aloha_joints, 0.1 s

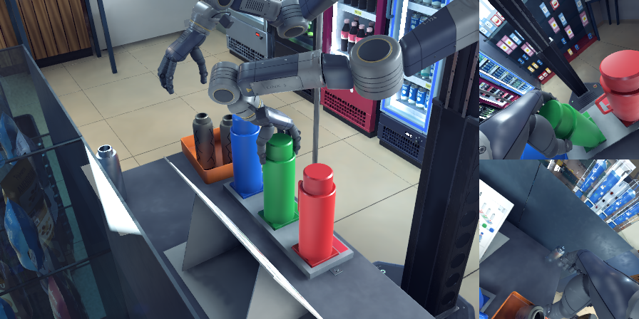R joints 58 53 -60 90 42 -77 11, 567 -325 303, 0 0 -100, 100 2 0, 79, tips 15 0 124, 21 94 125, 4 93 125, -12 94 122, -28 94 107. L joints -16 71 -75 23 93 -107 -138, 465 -42 205, 0 0 -100, 100 2 0, 67, tips 14 -9 125, 21 -92 125, 4 -91 125, -12 -83 122, -28 -85 109. Torso joints 796. Base. Camera 955 801 844, -35 -75 -55, -89 45 -6
[-0.284, 1.248, -1.313, 0.408, 1.625, -1.862, -2.412, 0.70, 0.014, -0.009, 0.125, 0.021, -0.092, 0.125, 0.004, -0.091, 0.125, -0.012, -0.083, 0.122, -0.028, -0.085, 0.109, 1.005, 0.927, -1.041, 1.571, 0.729, -1.349, 0.191, 0.82, 0.015, 0.000, 0.124, 0.021, 0.094, 0.125, 0.004, 0.093, 0.125, -0.012, 0.094, 0.122, -0.028, 0.094, 0.107, 0.796, 0.000, 0.000, 0.000]

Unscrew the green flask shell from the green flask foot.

[-0.155, 1.193, -1.247, 0.569, 1.643, -1.768, -2.126, 0.55, 0.020, -0.061, 0.108, 0.020, -0.058, 0.121, 0.004, -0.071, 0.122, -0.012, -0.079, 0.121, -0.028, -0.085, 0.109, 1.004, 0.928, -1.041, 1.571, 0.729, -1.350, 0.191, 0.82, 0.015, 0.000, 0.124, 0.022, 0.094, 0.125, 0.004, 0.093, 0.125, -0.012, 0.094, 0.122, -0.028, 0.095, 0.108, 0.796, 0.000, 0.000, 0.000]
